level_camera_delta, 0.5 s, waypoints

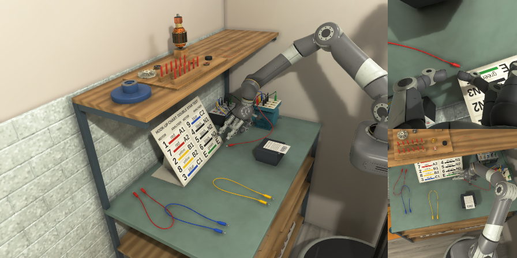R 193 823 1381, -21 98 0, -75 -17 -64, 21, tips 0 -23 158, 30 125 157, 0 21 160, -30 123 158. Base. Camera 910, -3 49 87, 100 6 0

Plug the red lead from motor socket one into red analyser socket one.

R477508502510414509500t500500500i500500500m500500500r500502499 B500500500
